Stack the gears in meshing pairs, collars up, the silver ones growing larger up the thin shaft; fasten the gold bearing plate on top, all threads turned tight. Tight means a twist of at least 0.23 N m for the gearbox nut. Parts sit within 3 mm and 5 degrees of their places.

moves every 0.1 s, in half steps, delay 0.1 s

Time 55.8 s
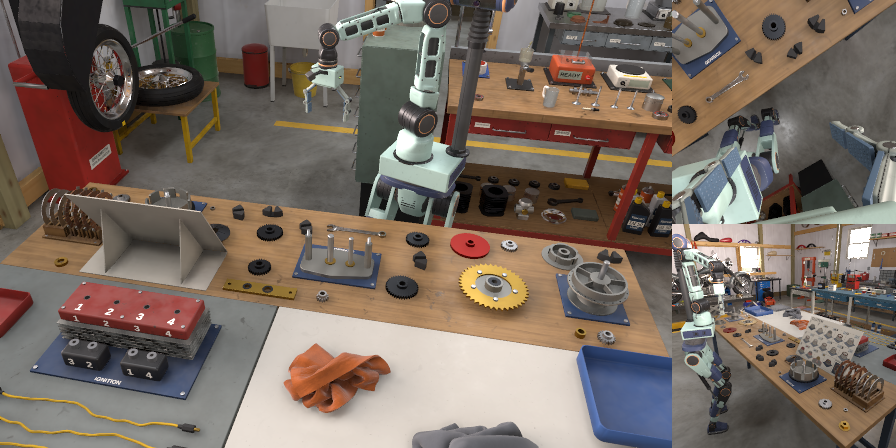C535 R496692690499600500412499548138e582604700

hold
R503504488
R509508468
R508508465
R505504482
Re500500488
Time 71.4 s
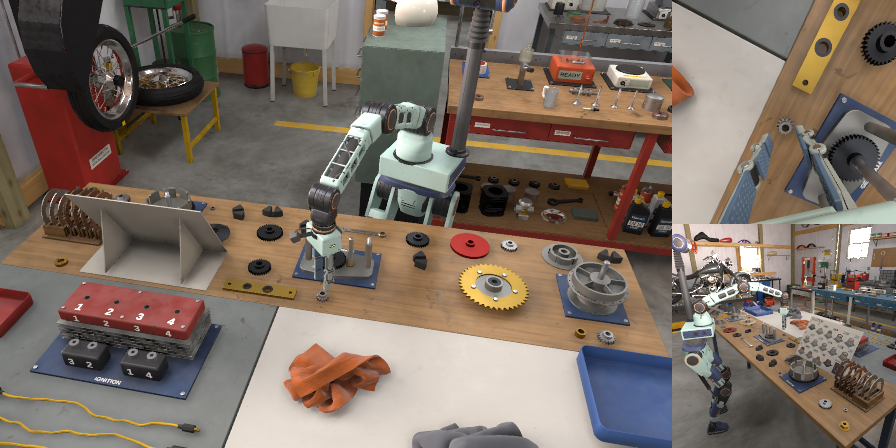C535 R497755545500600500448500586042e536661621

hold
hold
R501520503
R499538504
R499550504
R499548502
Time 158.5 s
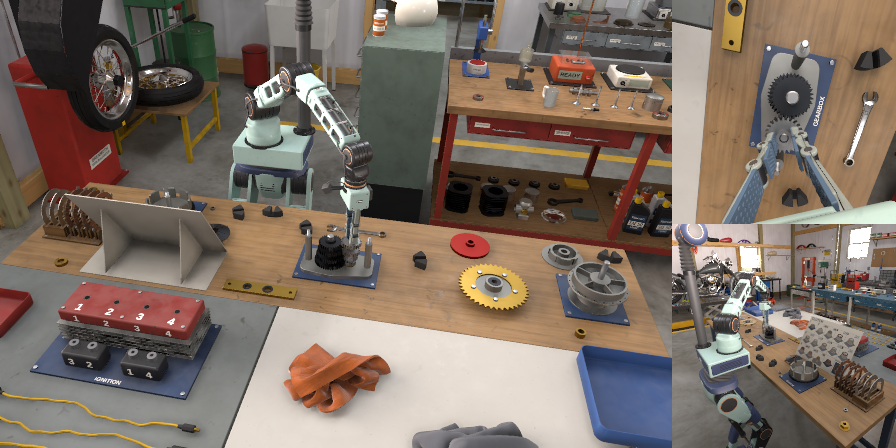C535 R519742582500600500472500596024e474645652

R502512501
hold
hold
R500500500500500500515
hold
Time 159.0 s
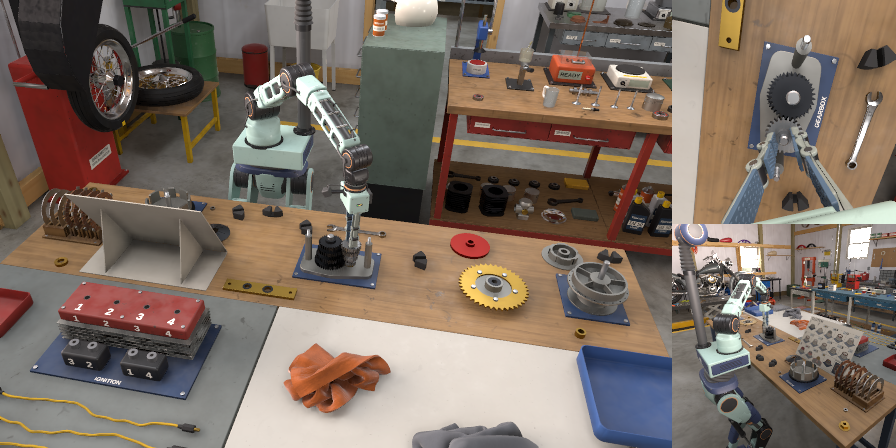C535 R519745582500600500472500596024e474645651

hold
hold
hold
hold
R500478500
R498456499500502500521
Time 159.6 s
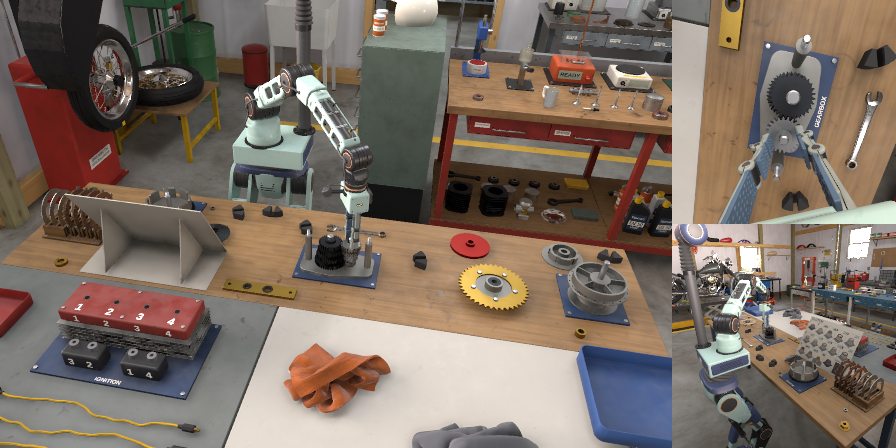C535 R519745582500600500472500596039e474645651

R479440491500504500500
R454440482502508501500
R429456470502512501500
R413482465500514500500
R404496461500514500500
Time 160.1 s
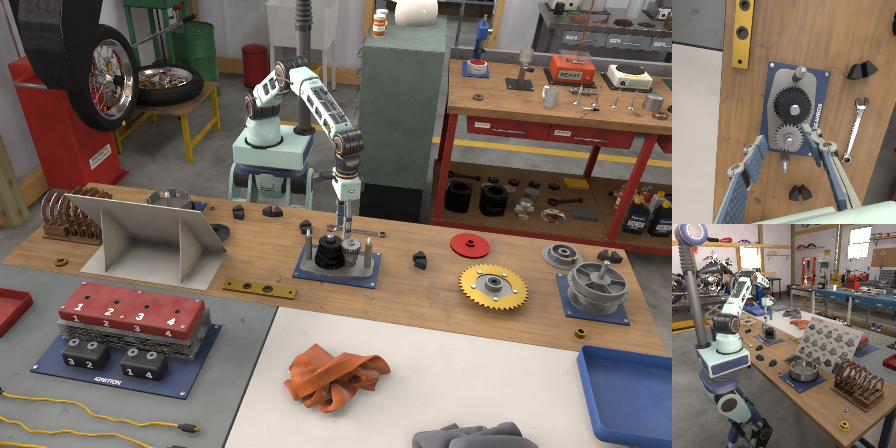C535 R508731577500600500479500598060e466639652

R403498463500516500500
R404500461500518500500e454502479
R406502461500518500500
R405508459500518500500
R404512461500520500500
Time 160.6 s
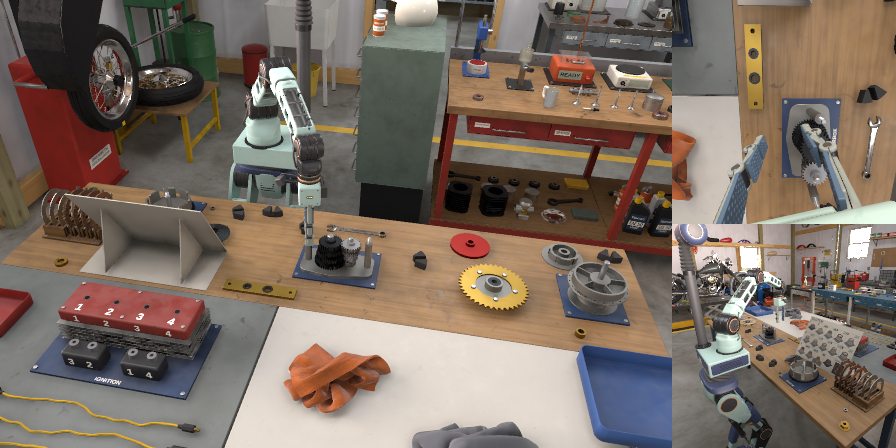C535 R481731566500600500494500600060e454640647

R407520463500518500500
R410530463499518502500
R415548466501516503500
R427560469500514500500
R444574476500514500500
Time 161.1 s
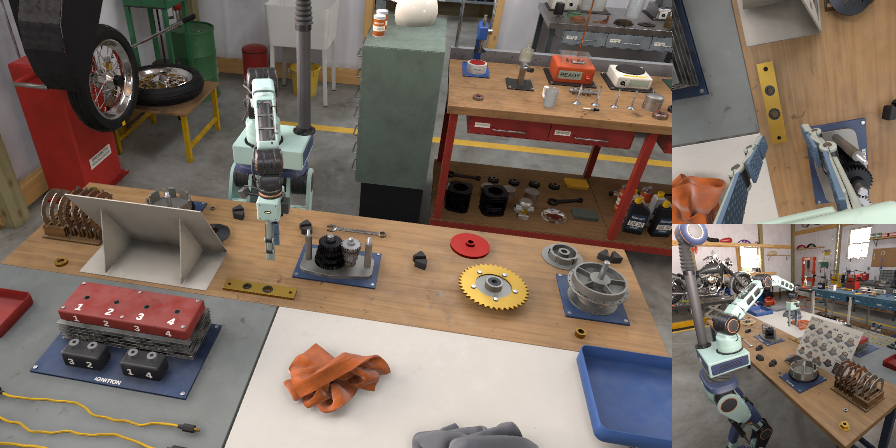C535 R457740556500600501511499599060e445649640

R460582484499512502500
R481574492
R492556497
R498528499
hold
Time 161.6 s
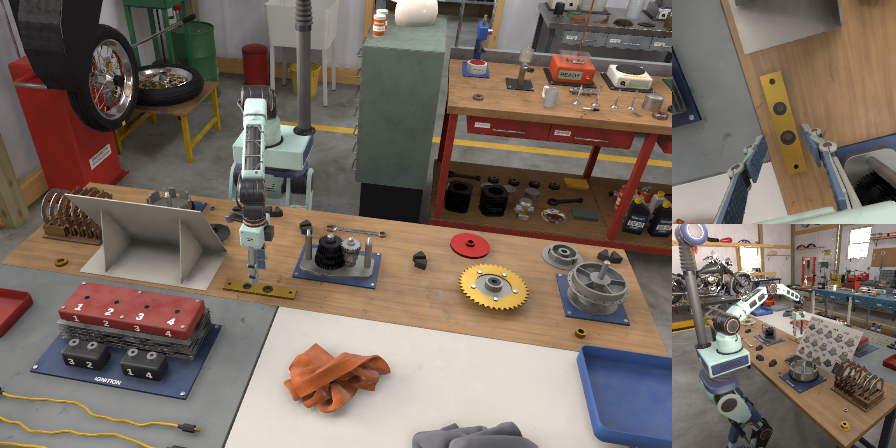C535 R449757553500600501518499598060e443657635

R500498500498500499500
R500498500
hold
hold
R503520502
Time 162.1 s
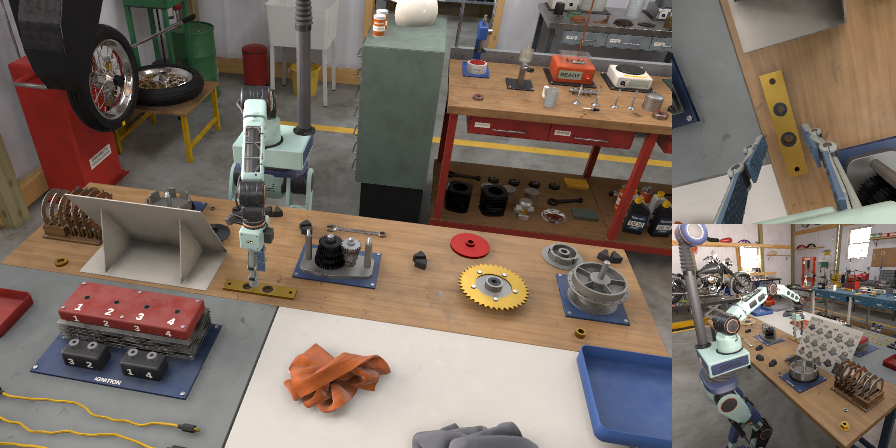C535 R449758553500600500518500598060e443657635

R502540504
R503550502
R502546501
R500538500
R500524500
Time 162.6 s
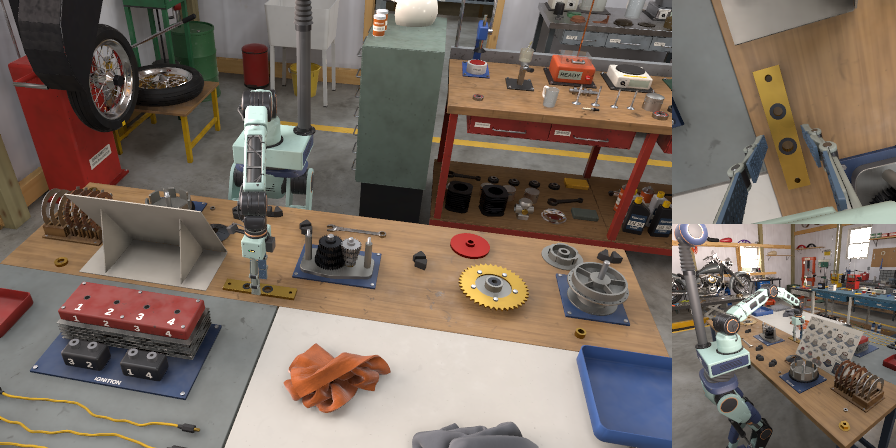C535 R450768554500600500518500598060e444661634

R500510500
R500502500
hold
hold
R500500500500500500460
R500500500500500500460
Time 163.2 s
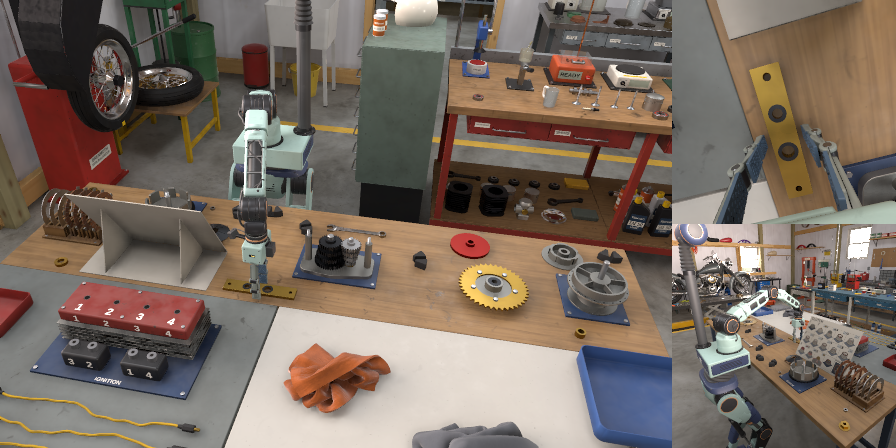C535 R450771554500600500518500598060e444663633

R500500500500500500460
R500500500500500500460
R500500500500500500460
R500500500500500500490
R500490500500500500490
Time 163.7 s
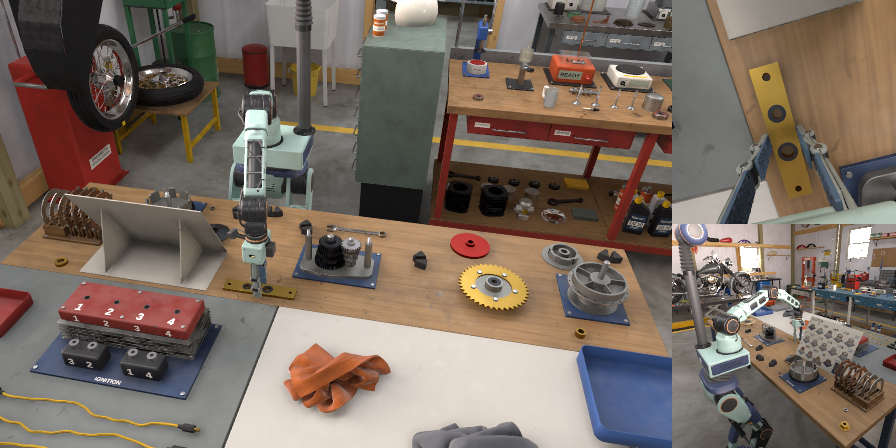C535 R450771554500600500518500598043e444663633

R500472500500500500490
R500450500499490502500
R502438501499474502500
R508430503500454500500
R513420506501432498500
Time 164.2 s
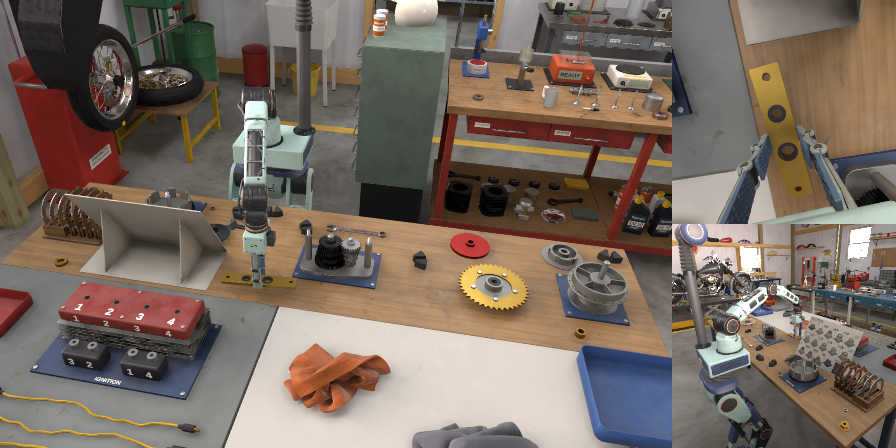C535 R451758554500600499498501600043e443656636

R521418511503416499500
R532422516502408501500
R542432520500406500500e493460522
R549442524501406498500e491466521
R551454528503406499500
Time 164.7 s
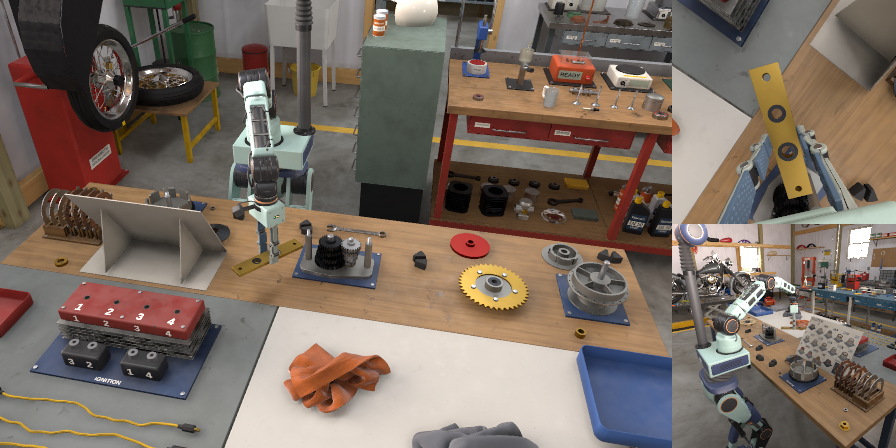C535 R459740558500600499429500571043e442646641

R558462528503406499500
R561470530501406498500
R563476531501406498500
R563482531501408498500
R567488532503406499500
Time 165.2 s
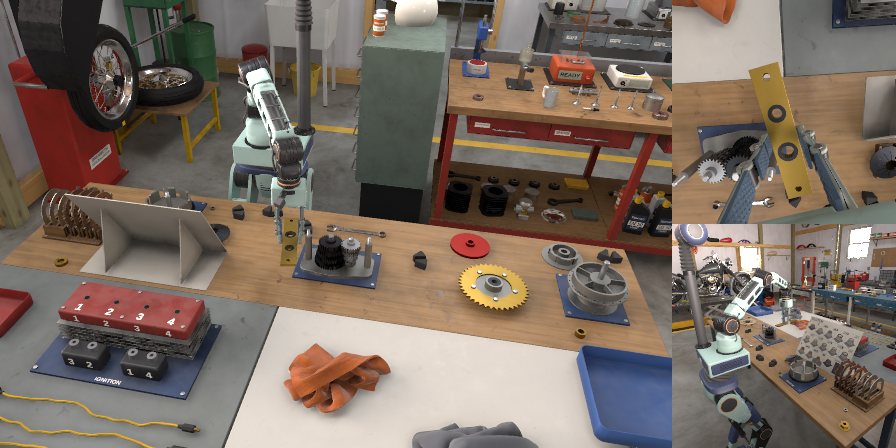C535 R477731567501600499402500480043e443639646

R568492535502406501500
R571496537500406500500
R573498538501408498500
R578500539501412498500
R574500536501424498500
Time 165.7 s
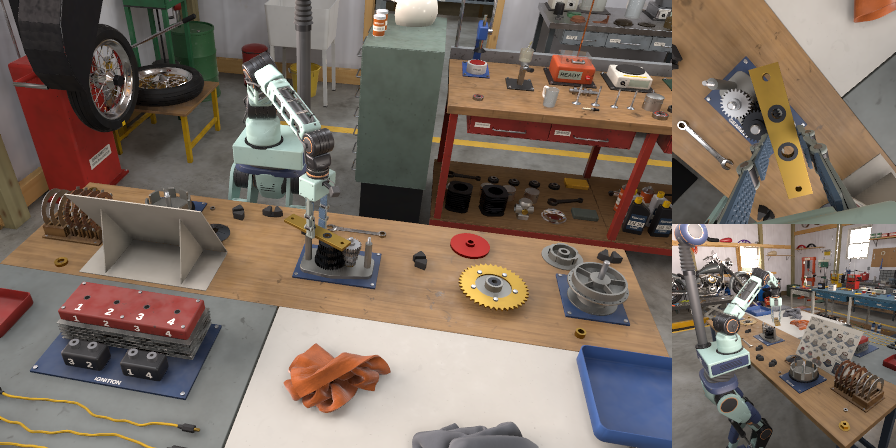C535 R494730576500600500447500415043e446638647

R563502531500442500500
R550508526501464498500
R537518520501486498500e512512493
R523518513e506508494
R511508505500500500500e504504498
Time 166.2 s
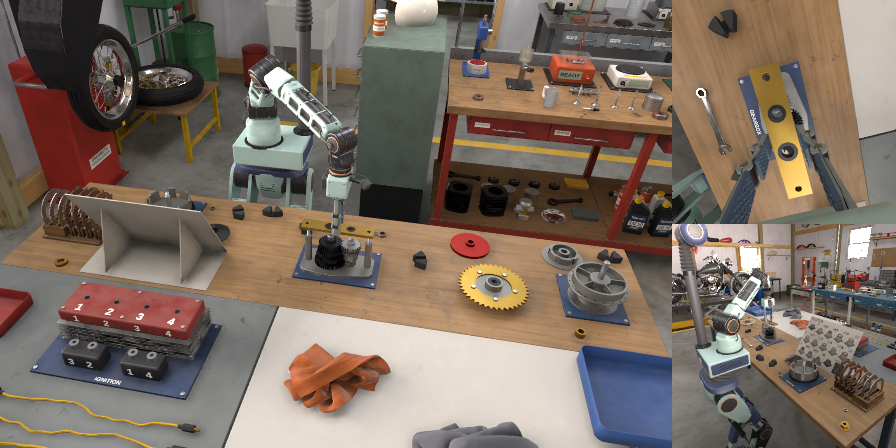C535 R509733583500600500482501402043e451640647

hold
hold
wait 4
R499500502
R497506501
R498510499499500502500
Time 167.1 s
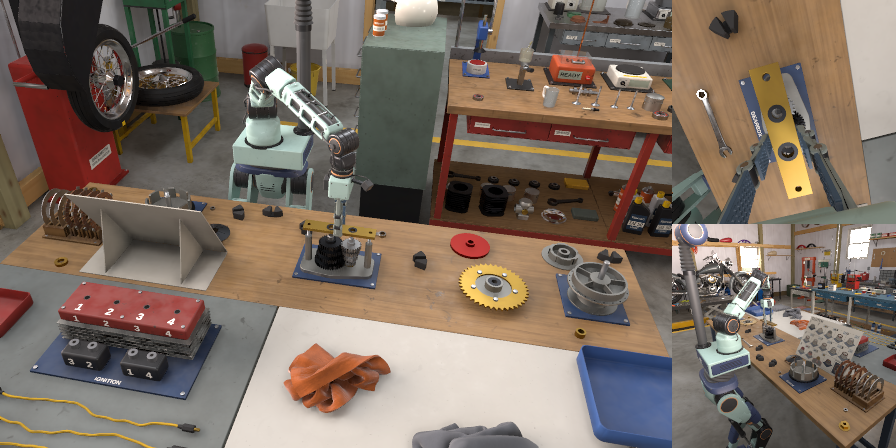C535 R510734584501600500482501402043e452641646

R500510500
R502508501
R500508500
R497512501
R497514501
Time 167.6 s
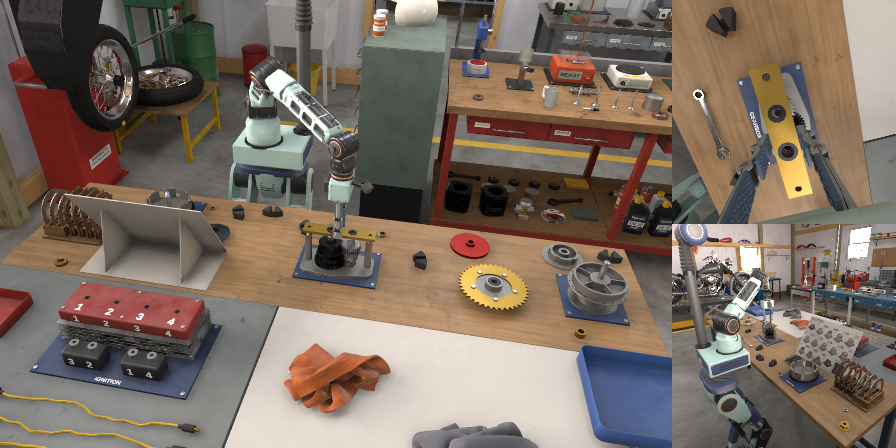C535 R510736584501600500482500402043e452641646

R497518501
R497522501501500503500
R501500498500500500500
R500500500502500501500
hold
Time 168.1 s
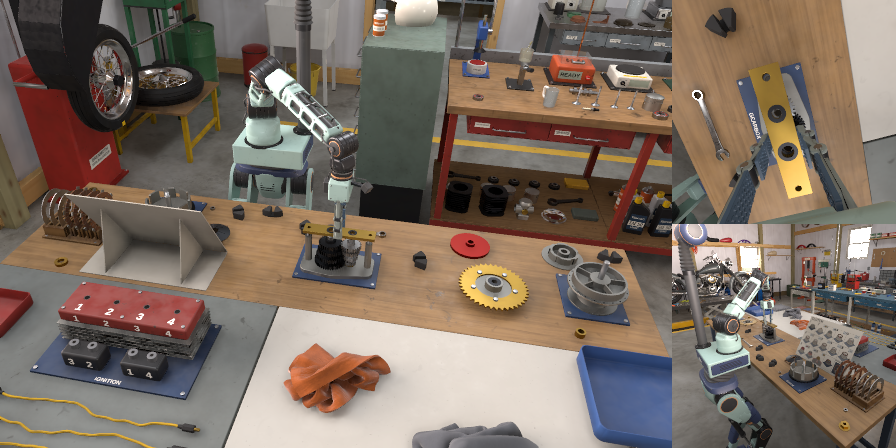C535 R510736583501600499482499402043e452641646

R499500502
hold
hold
R499498502501500503500
R499490502
R500482500
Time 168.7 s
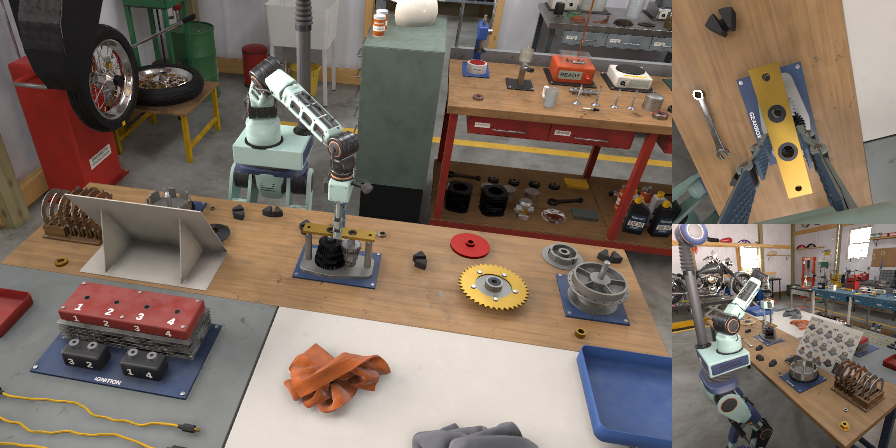C535 R510736584500600500482500402043e452641646

R501484498
R500492500
R500496500501500503500
hold
R500500500
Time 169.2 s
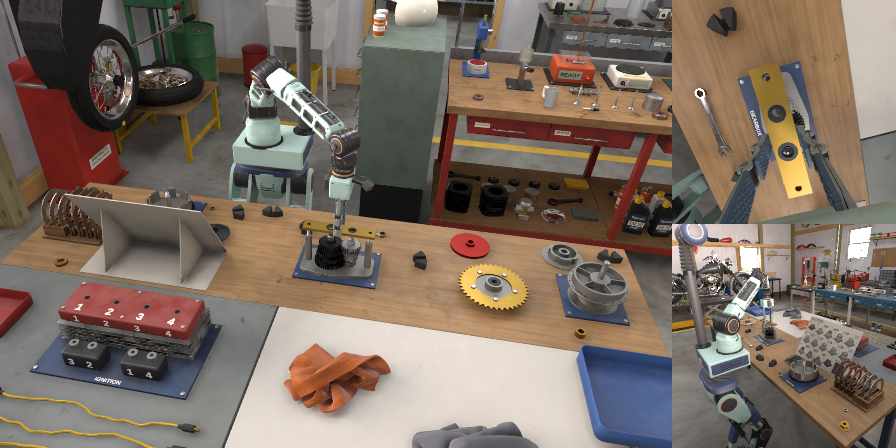C535 R510734584499600500482500402043e453641647

hold
hold
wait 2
R497502501
R497506501501500498500
R497510501499500497500
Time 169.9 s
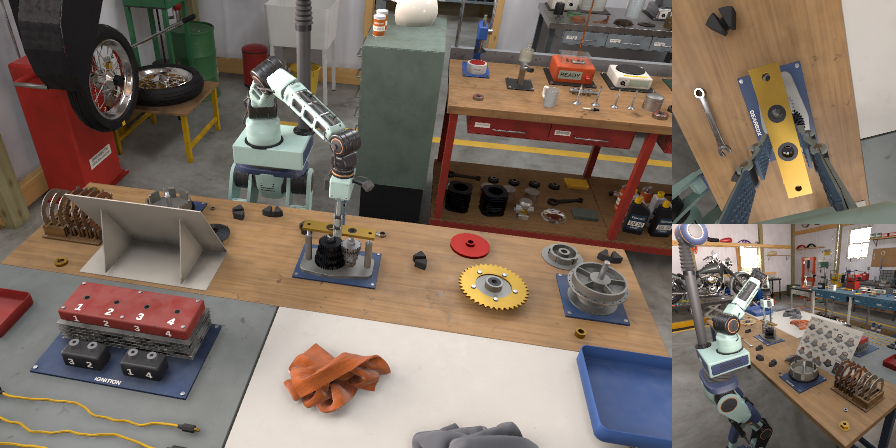C535 R509735584498600500482500402043e453641646

R500510500
R500508500
R500510500501500498500
R500510500
R500508500
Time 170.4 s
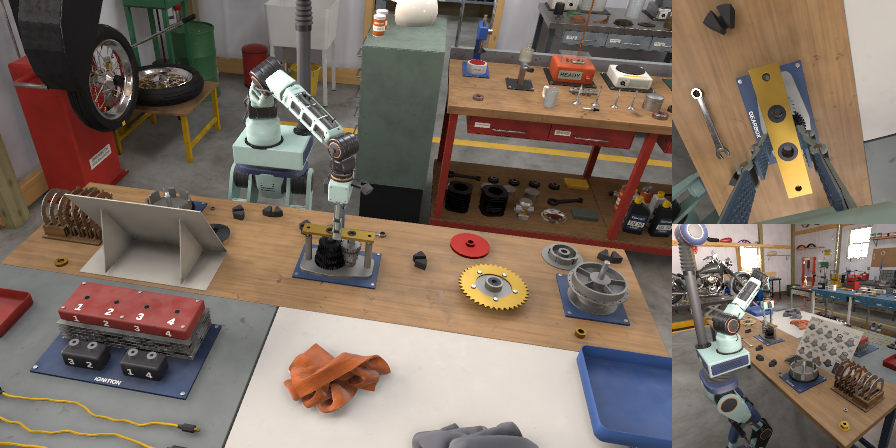C535 R509738583500600500482500402043e452642646

R499508502
R499510502
R500510500
R500510500
R500508500
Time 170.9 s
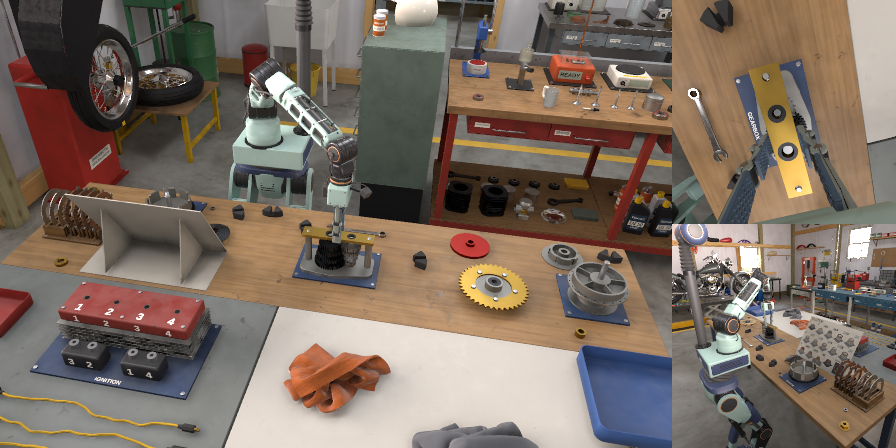C535 R509741584500600500482500402043e452643645

R500508500
hold
hold
R500500500500500500515
hold
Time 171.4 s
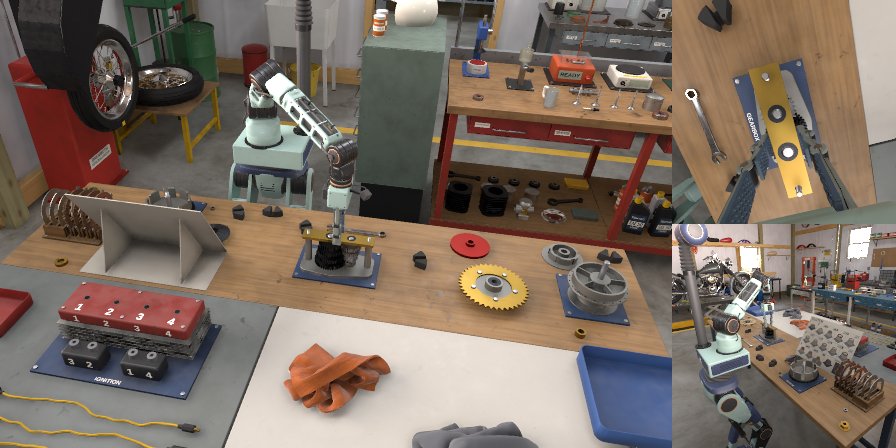C535 R509742583501600500482500402043e452643645

R500498500
hold
hold
hold
R500478500
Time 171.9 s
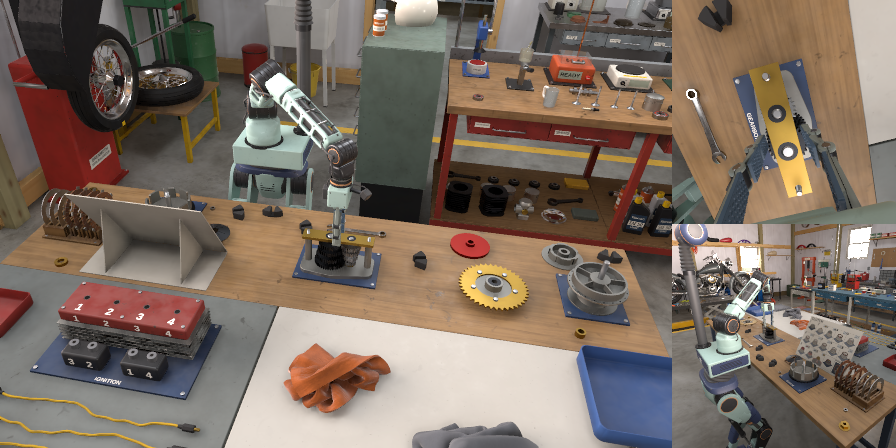C535 R509742583501600500482500402058e452643645

R499452502500500500475
R499422502
R492410505
R462426518501500503500
R430454534
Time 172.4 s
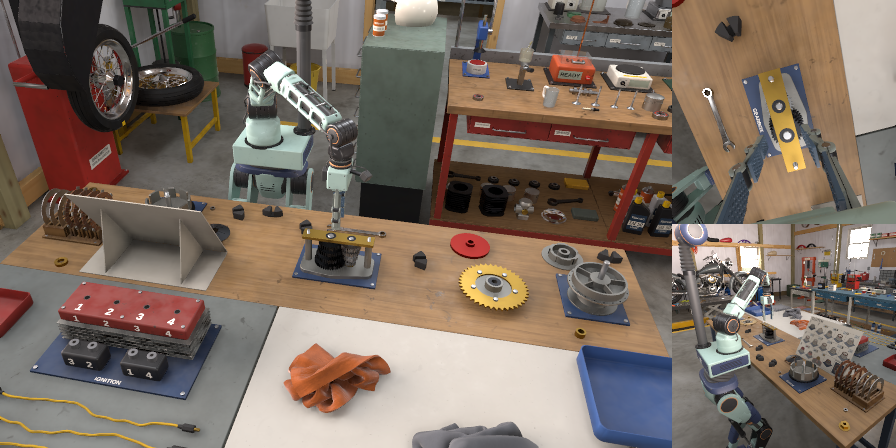C535 R506723585500600500482500402057e449634651

R412480543
R405494548
R402500548
R403500547e443458554
R403500547503502499500
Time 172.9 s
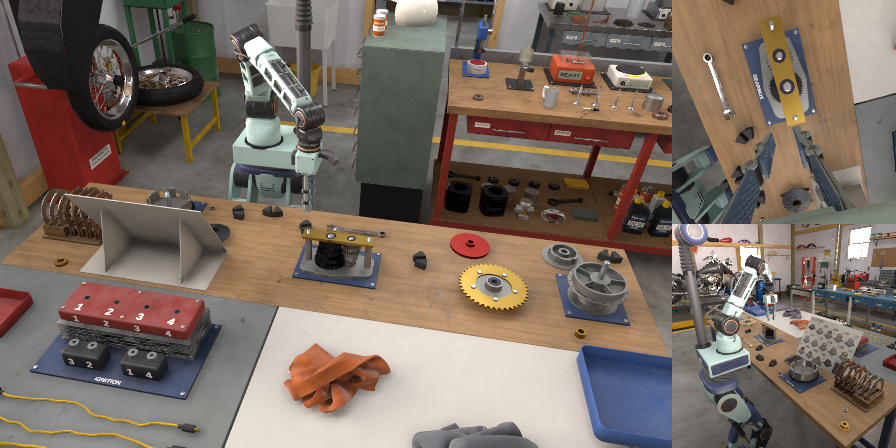C535 R483721596500600499482499402033e437622663

R401500545
R402500544
R402500544
R402500544
R402500544
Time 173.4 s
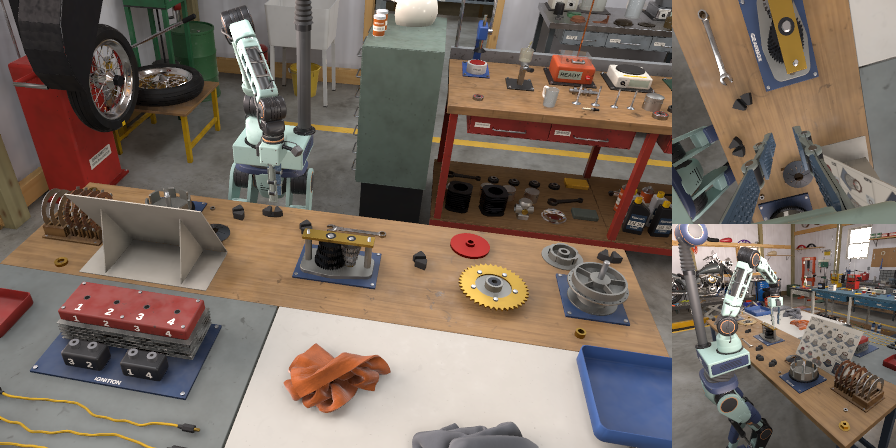C535 R453721610500600499481499402033e425611684

R401500543502502501500
R402500541
R402498541
R403498539
R400500540
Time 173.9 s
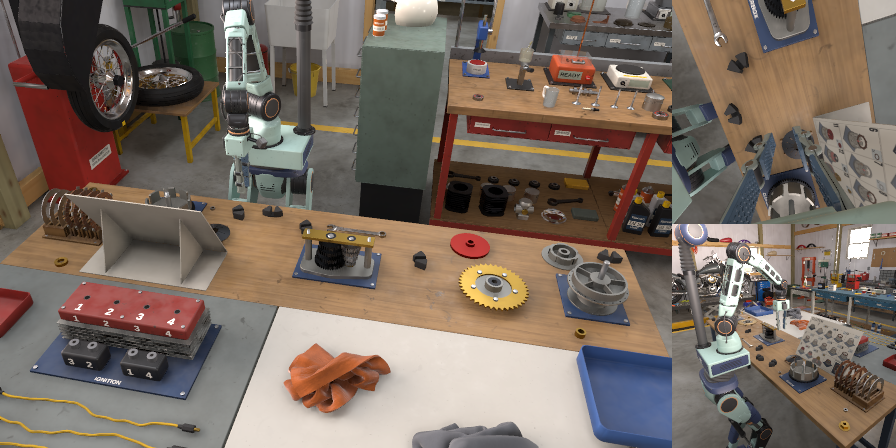C535 R429720620500600499480500402033e425607695

R400500540502502501500
R404500538
R401500538
R399500537
R401500536
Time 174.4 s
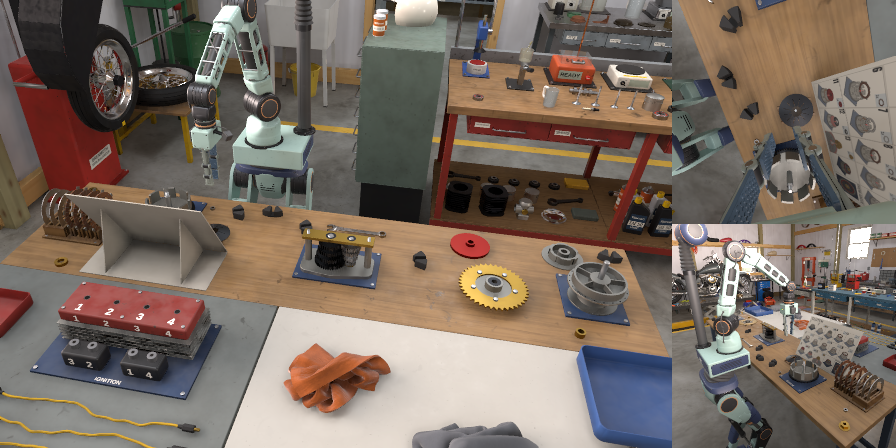C535 R401721630500600500480500402033e424605703

R401500536
R401500536500502500500
R399500534
R400500533
R401500531e456512502
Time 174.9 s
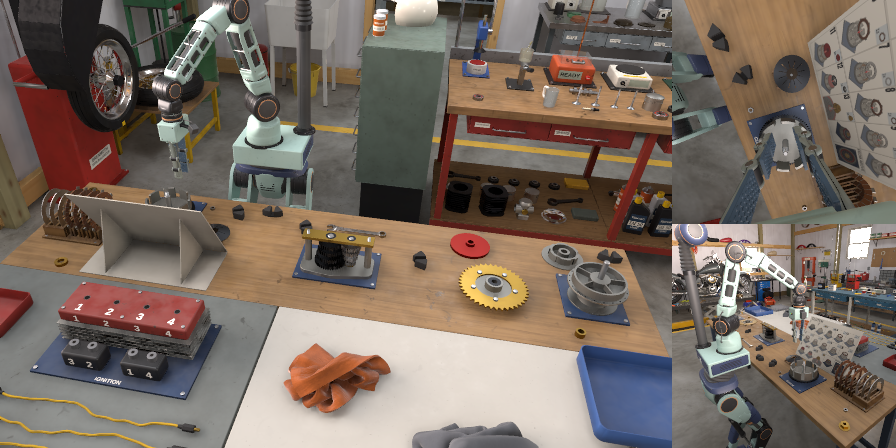C535 R373721640501600500479500402033e418606703

R398500532e450514503
R397500533
R399500530
R399500530501502503500
R398500529
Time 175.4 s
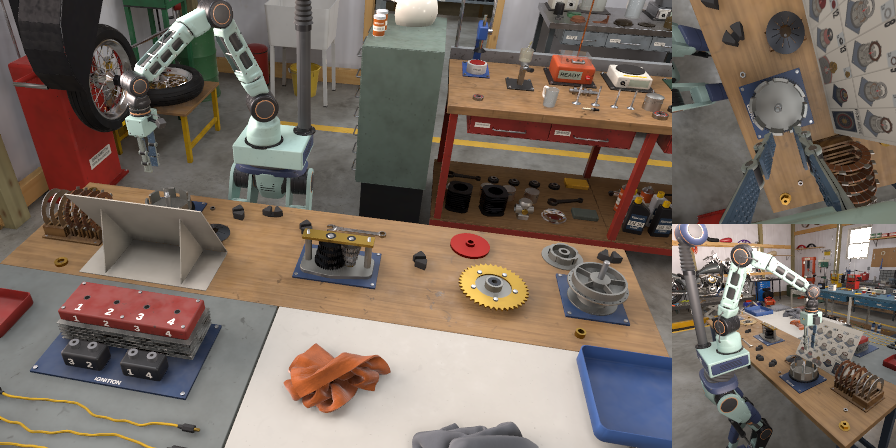C535 R343720650500600500478500402033e401612704

R398500529
R398500529500500500500
R396500528
R397502526
R397500526
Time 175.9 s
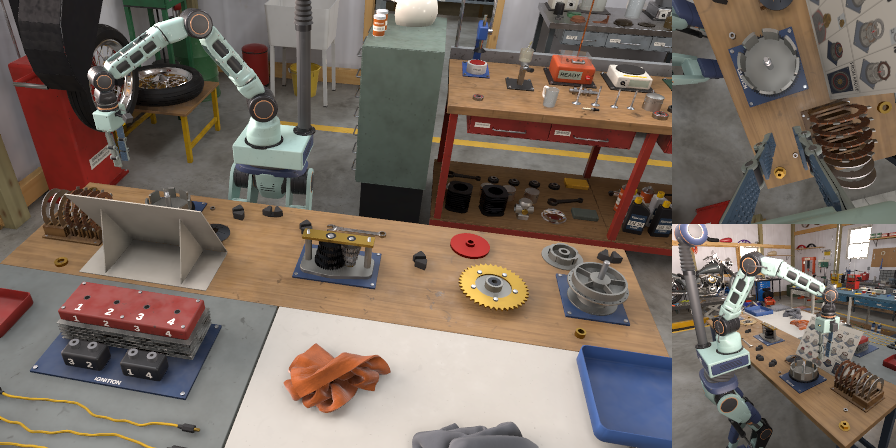C535 R314721658501600500478500402033e384621703

R397500526
R395504525
R399512523
R409536519
R425562516
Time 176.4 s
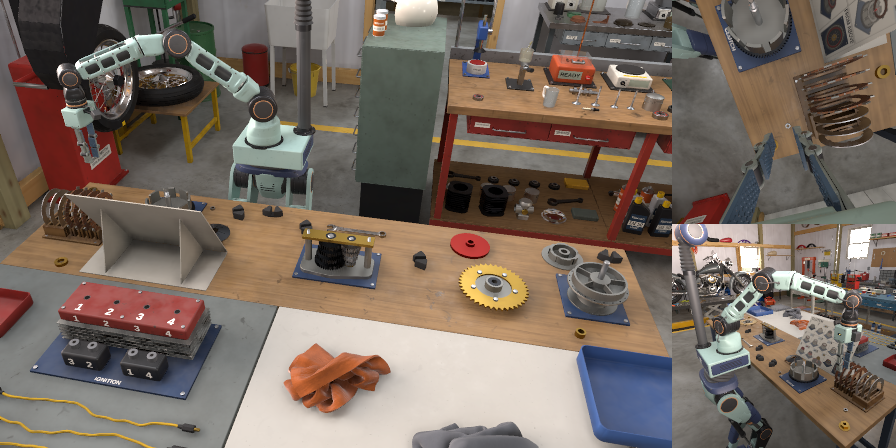C535 R287724665501600500478500402033e366640701

R457586508
R484598502
R498604499
R500600500
R501584498
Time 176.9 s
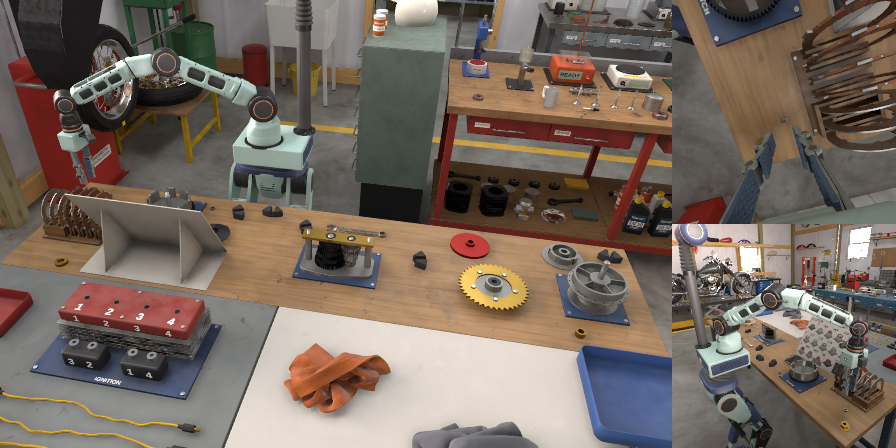C535 R281750666500600500478500402033e358653700

R501560498
R501530498
R500508500
hold
hold
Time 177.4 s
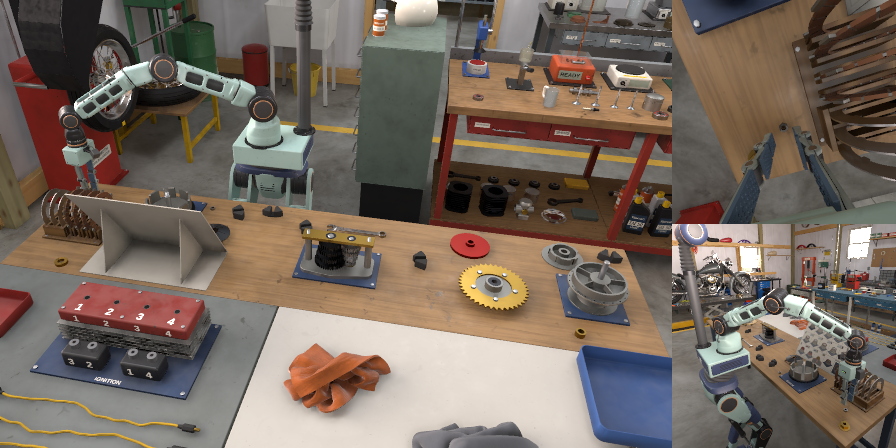C535 R282758666500600500478500402033e356655700

hold
R500518500500502500500
R497538501
R497550501
R498546499
R500536500
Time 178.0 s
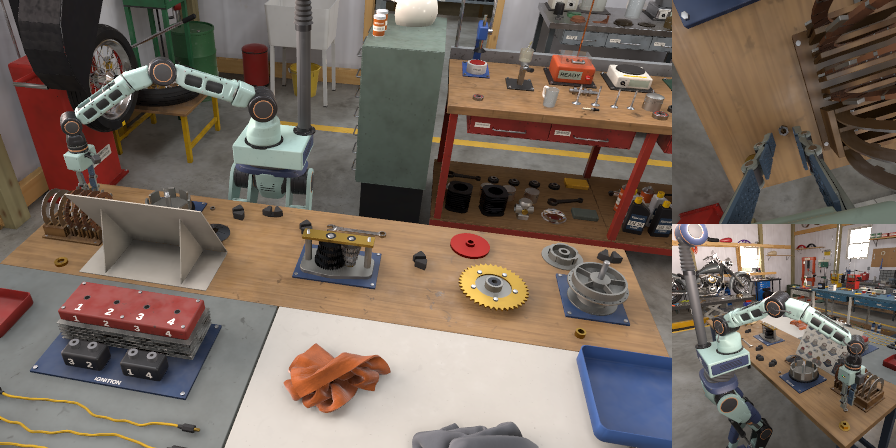C535 R281766666500600500477500403033e354661699

R500524500
hold
R502502501
hold
hold
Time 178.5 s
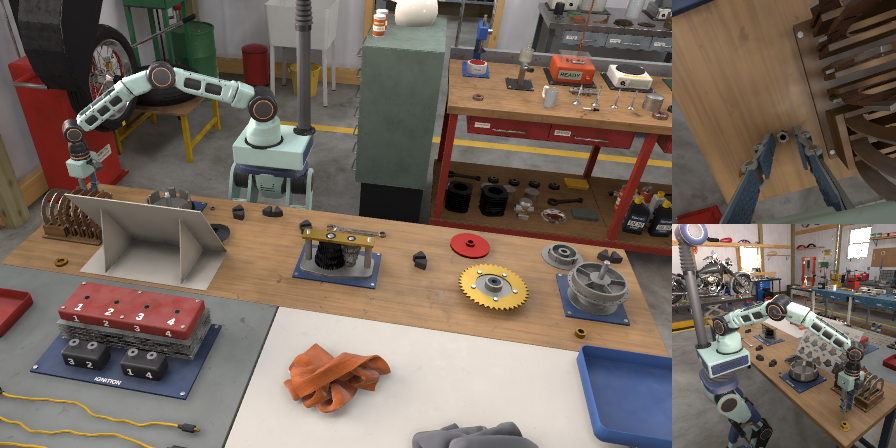C535 R281771666500600500477500403033e354662699

R500500500500500500467
hold
hold
hold
hold
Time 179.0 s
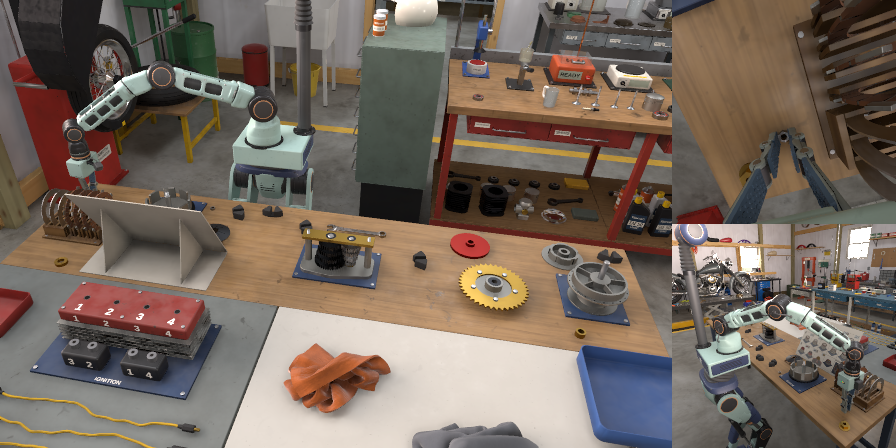C535 R281771666500600500477500403016e354662699

hold
R500496500
R500478500
R500452500
R500424500
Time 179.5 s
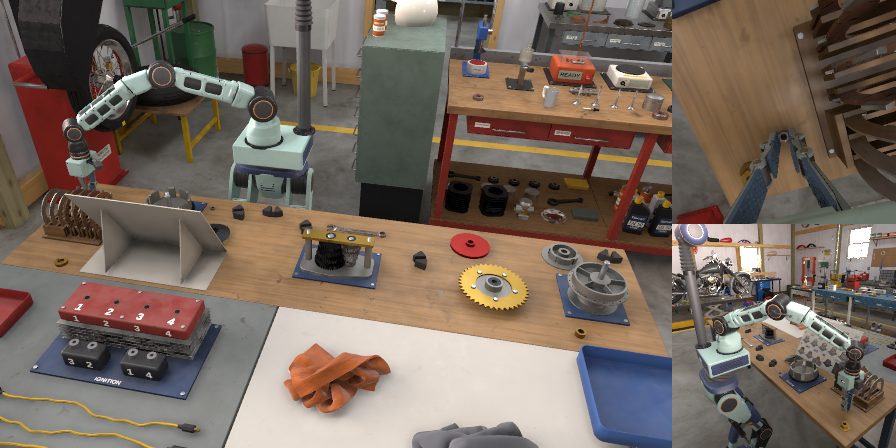C535 R281769666500600500477500403016e354661699

R500402500
R500392500
R501390498
R504390498
R512394496
